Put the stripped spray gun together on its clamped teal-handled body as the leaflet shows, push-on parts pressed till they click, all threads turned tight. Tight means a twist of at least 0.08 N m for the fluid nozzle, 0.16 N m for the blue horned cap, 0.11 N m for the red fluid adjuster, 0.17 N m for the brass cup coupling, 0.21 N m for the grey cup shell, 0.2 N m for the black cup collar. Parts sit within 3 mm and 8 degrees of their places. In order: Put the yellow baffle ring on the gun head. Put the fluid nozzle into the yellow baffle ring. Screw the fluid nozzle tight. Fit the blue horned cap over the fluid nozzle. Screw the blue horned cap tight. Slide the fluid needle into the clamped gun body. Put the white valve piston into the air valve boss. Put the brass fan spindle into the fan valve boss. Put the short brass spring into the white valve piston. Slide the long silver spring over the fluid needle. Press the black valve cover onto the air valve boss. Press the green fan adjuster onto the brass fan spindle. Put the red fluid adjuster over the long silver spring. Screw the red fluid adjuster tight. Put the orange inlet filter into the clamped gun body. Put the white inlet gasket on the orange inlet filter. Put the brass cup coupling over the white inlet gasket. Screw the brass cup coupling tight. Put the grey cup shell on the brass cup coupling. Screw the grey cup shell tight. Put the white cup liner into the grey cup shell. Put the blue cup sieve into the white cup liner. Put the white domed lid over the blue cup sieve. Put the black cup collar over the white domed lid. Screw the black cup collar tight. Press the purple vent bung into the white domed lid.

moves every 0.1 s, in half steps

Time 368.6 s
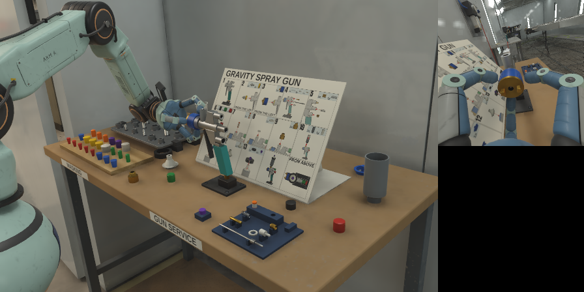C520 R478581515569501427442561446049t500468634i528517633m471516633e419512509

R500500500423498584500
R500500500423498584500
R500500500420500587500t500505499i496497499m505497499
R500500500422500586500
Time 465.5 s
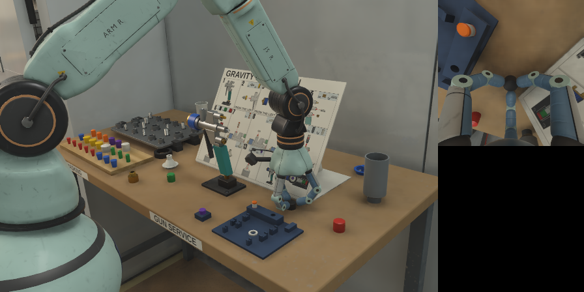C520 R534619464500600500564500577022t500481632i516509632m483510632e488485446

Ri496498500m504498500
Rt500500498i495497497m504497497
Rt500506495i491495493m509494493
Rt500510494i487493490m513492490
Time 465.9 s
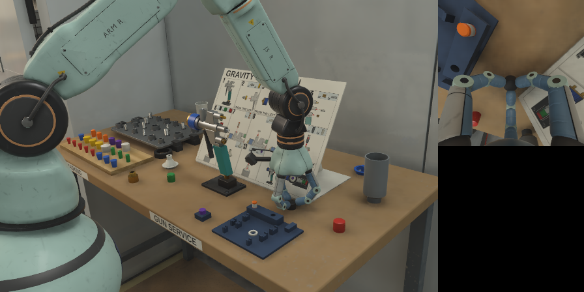C520 R534619464500600500564500577019t500482632i514508632m485508632e487485446

R500500500t500509495m512493492
R500490500503502503500m512493491
R497482500507504507500
R492478501518510519500
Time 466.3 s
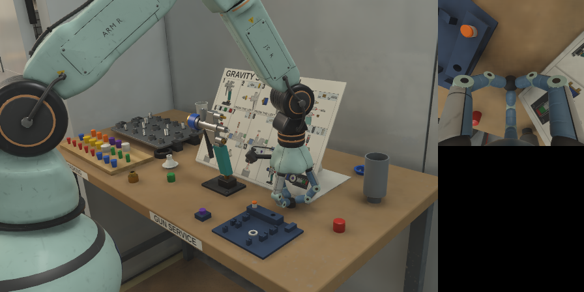C520 R533617464498600502565499576018t500482632i514508632m485508632e487484445

R485478505531518535500
R477472517540522546500
R466464529543524548500
R451452540542524553500
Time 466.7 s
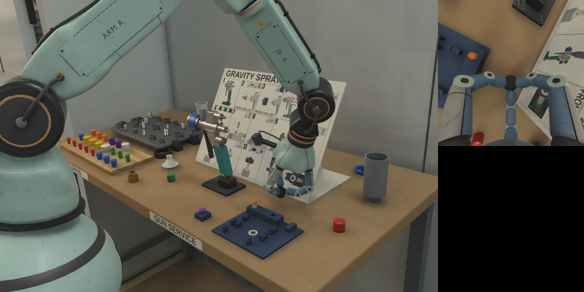C520 R527611468471591529576504565018t500482632i514508631m485508632e492486437

R445444547540522557500
R439440551539520559500
R441440549538518560500
R445446545536514562500
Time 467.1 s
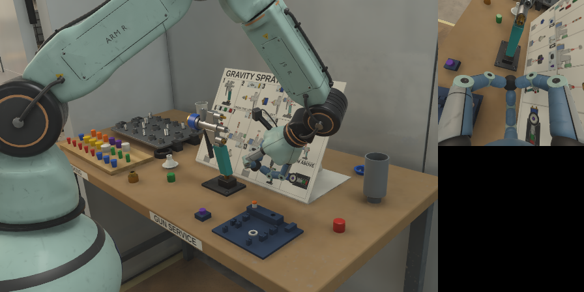C520 R513598480445561557581521555018t500483632i514508631m485508632e496490435

R451454537535512563500
R462468528532510563500i489493492
R471482517531506562500
R479494508524504551500
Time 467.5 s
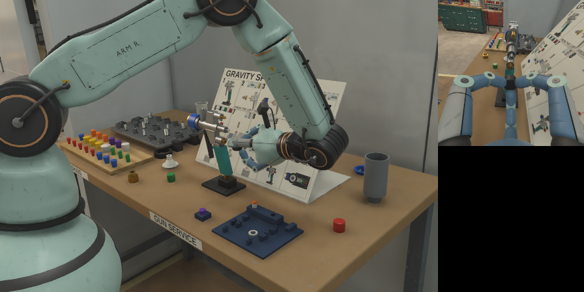C520 R504589486431518571570544557018t500483632i514508632m485508632e503503436

R485500505519502536500
R486500507510500519500
R488500511
R492500509501500501500
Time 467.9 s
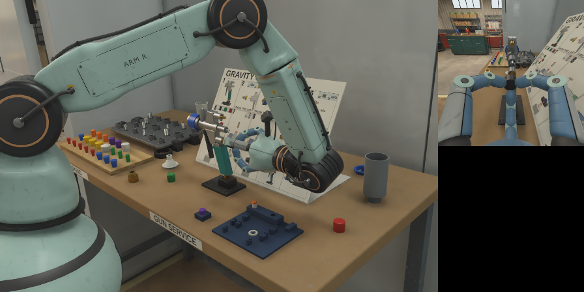C520 R501588488430501572562550560018t500483632i514508632m485508632e505511437

R496502504
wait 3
Rm511492491
hold
hold
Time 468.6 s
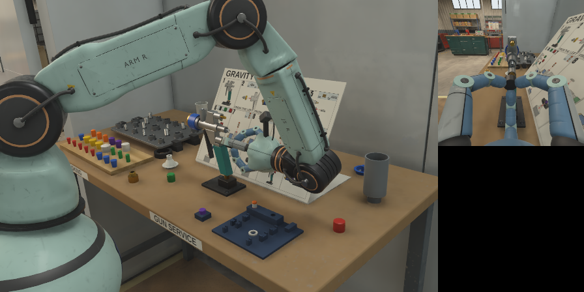C520 R501588489431500572562550560018t500482632i514508632m485508632e505511438

R496500507497504497500
R492502515496508496500
R488500516497506497500
R487500518499504499500
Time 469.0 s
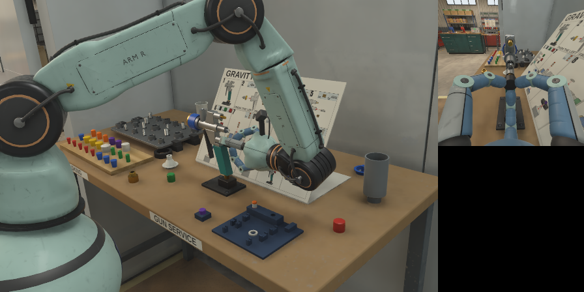C520 R499589491433503574566550557018t500482632i514508632m485508632e504508439

R487500515
R488500513
R488500513
R487500515
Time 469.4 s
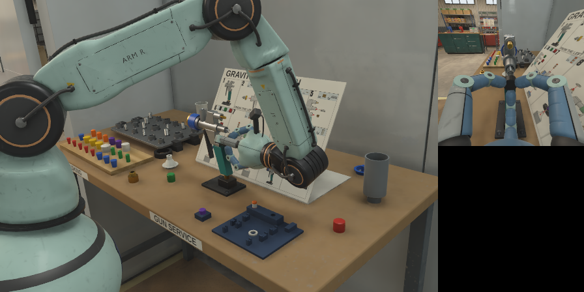C520 R497589494434503575566550556018t500482632i514508631m485508631e503508440

R489500512
hold
R495500506
R500500500
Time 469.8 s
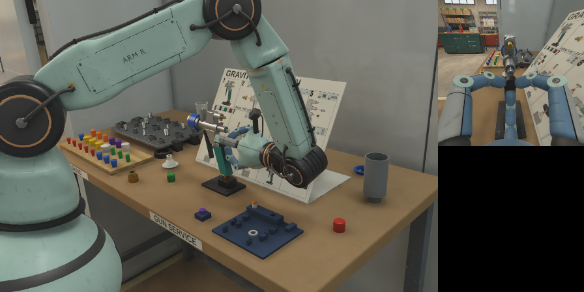C520 R497589494434503575566550556018t500482631i514508631m485508631e503507441

R501500499
R503500497
R503500497
R503500497i490492492m511491491
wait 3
R503500497499500501500t500505497i495496496m506496496
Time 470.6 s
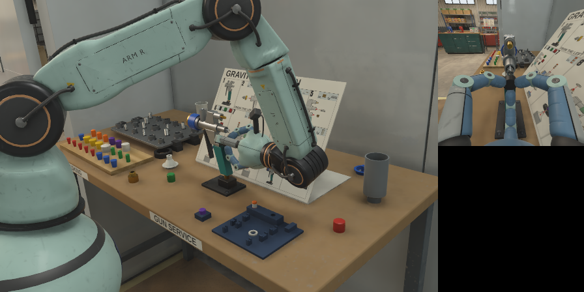C520 R497589494434503575566550556018t500482632i514507632m485508631e503508440

Rt500500499i499500500m501500500
R503500497499500501500t500498500i502501500m498501500
Rt500495500i504502500m496502500
Rt500493500i507505500m494504500
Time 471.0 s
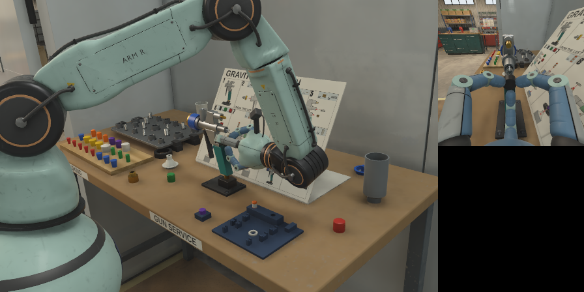C520 R497589494434503575566551555022t500480632i516508632m483509632e503508440

R501498496t500492501i506504501m495503501
Rt500492501m497503501
Rt500491502
R503496487
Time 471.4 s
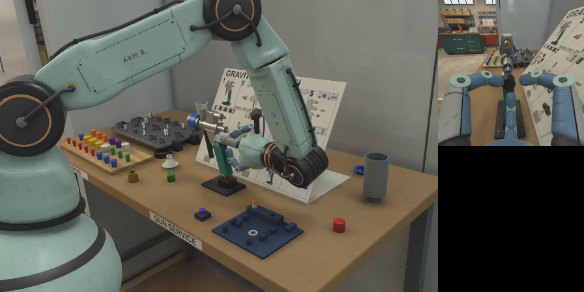C520 R497589495434504575566551555031t500478631i521512632m479512632e503508441

R514492472500498500500t500491502
R515484452499498489500
R505476446495498466500t500502500
R483468447492494445500t500505500
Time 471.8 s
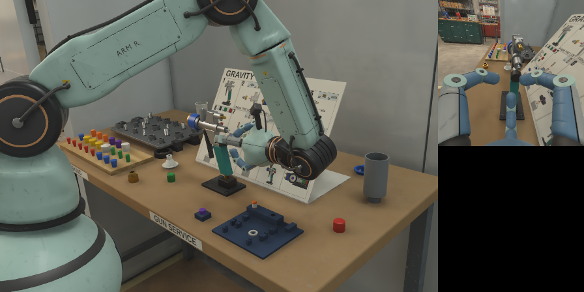C520 R499585485435516574573540555035t500472633i521512632m479513632e502501435

R458466457490488430500
R435474474487480421500
R416488495484474422500
R405504514483470426500
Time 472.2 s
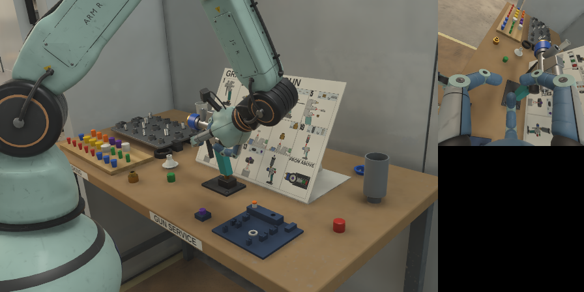C520 R484583480446557562576501565033t500475633i521512632m479513632e482473433

R397518535480464429500
R401532551476460433500
R408542562473456436500
R420548566474456442500
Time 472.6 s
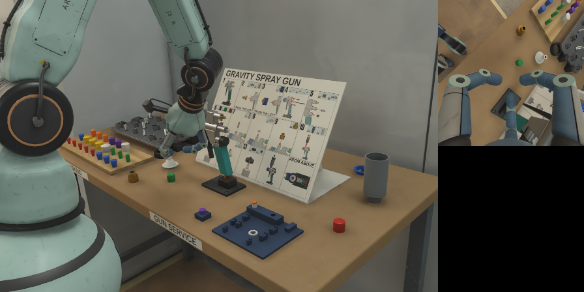C520 R464591490467588535546483587033t500475633i521512632m479513632e457459441

R440546562473460452500
R455544557475462459500
R469540553475464465500
R479540551474464469500
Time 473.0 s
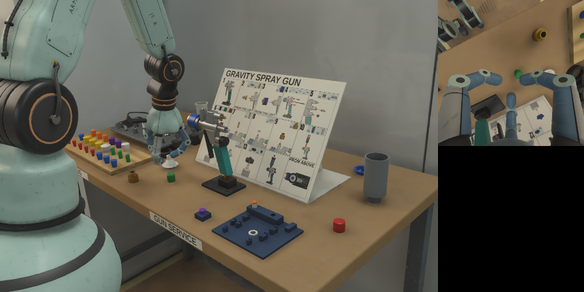C520 R455601502489599511515491599033t500475633i521512632m479513632e448462454

R489538549474468472500
R501536541483480480500
R509532529492490491500
R508524515
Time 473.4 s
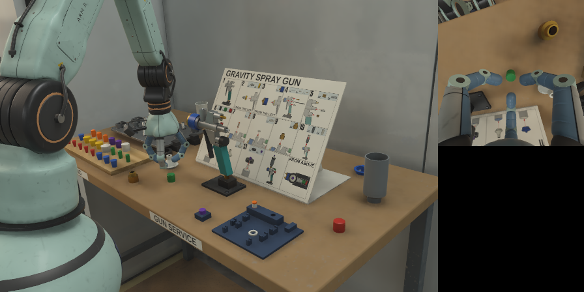C520 R455609510499600499500501600033t500475633i521512632m479513632e446470467

R504516504
R501510499
hold
R500502500
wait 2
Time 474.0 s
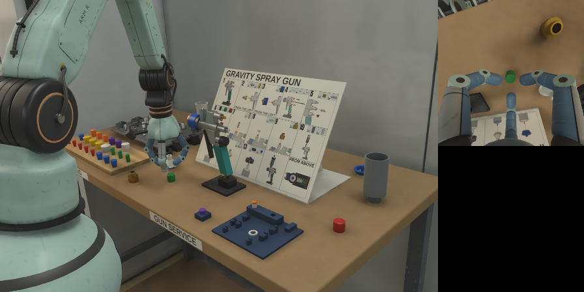C520 R456611510500600500500500600033t500475633i521512632m479513632e446472469

hold
hold
R506520500501500499500
R511538502
R509542502
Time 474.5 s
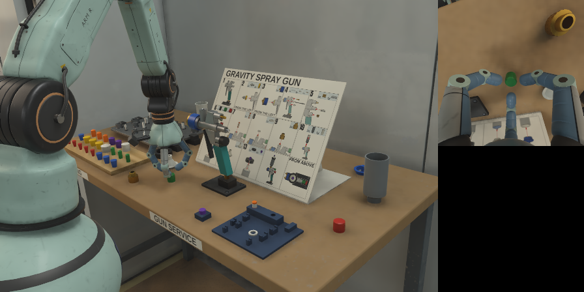C520 R457616510500600500500500600033t500475633i521512632m479513632e448475471

R503534503t500506499i495497500m505497500
R500520500t500501499i498499499m501499499
Rt500505497i493496496m507496496
Rt500503500i496498500m504497500
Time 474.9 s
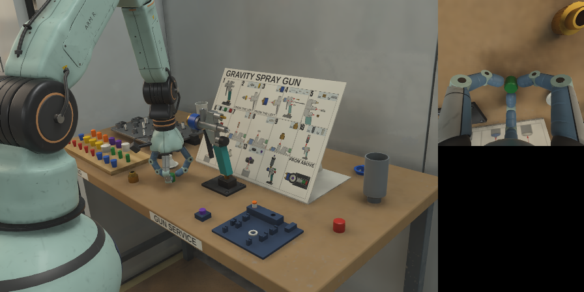C520 R457619510500600500500500600023t500479631i517509630m483510630e449478474

Rm503498501
Rt500502501i498499502m502499502
Rt500499500i499500500m501500500
Rt500504497i493496495m507496495
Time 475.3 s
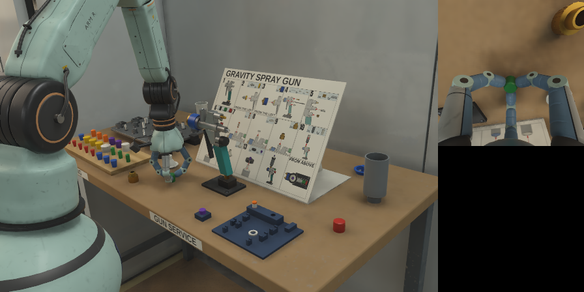C520 R457619510500600500500500600020t500481632i515508632m485509632e449478474

Rt500509494i487493490m513492490
Rt500512493i485491488m515491488
R500498500
R500490500t500510494i485493489
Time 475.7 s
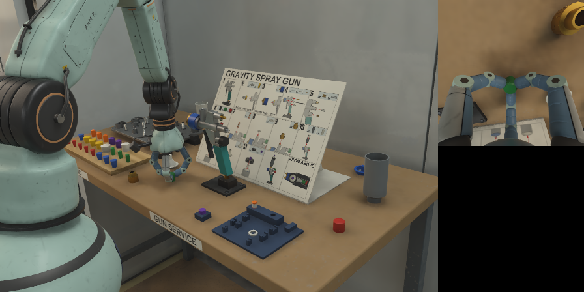C520 R457619510500600500500500600016t500483631i514507631m487508631e449478474

R498478496
R495462482503500503500
R492448466507502507500
R494426449515504516500
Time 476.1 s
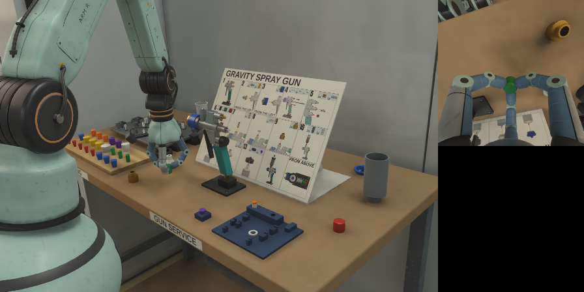C520 R456609505496600504501496600016t500483631i514507631m487508631e448471467

R499412435521506524500
R508412430526506528500
R517416432529506531500
R533420433533508535500
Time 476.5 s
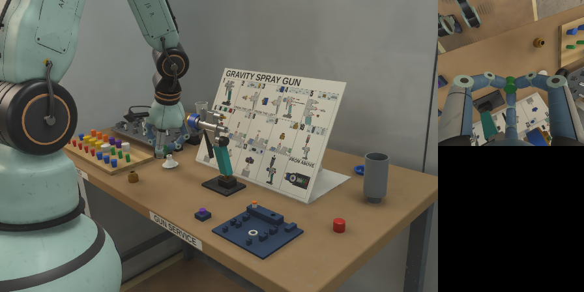C520 R458590491477594525509477597016t500483631i514507631m487508631e447457443

R551426433538508539500
R576438441541508544500
R596456452541508547500
R610478469538506547500
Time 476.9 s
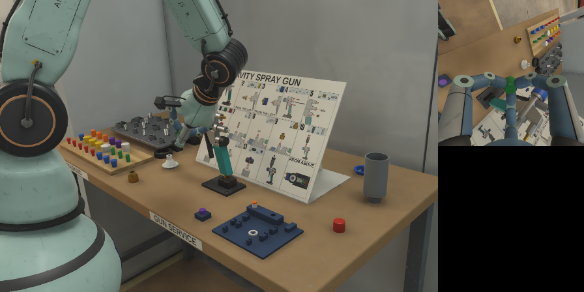C520 R475578480451570552527456585016t500483631i513507631m487508631e458458433

R615492484537504549500
R609500498539504550500
R601504507539504550500
R583500515539504550500
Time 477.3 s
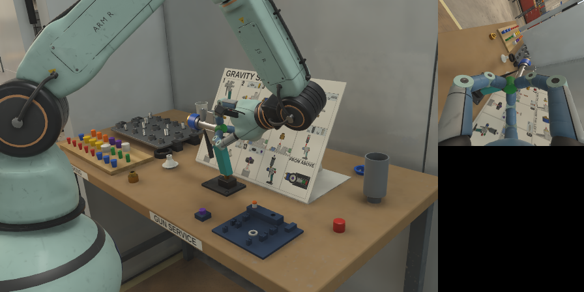C520 R497576481434532568547448571016t500483630i513507631m487508631e488480432

R564494519539504550500
R537492522531502541500
R511492523519500524500
R496494520509500514500
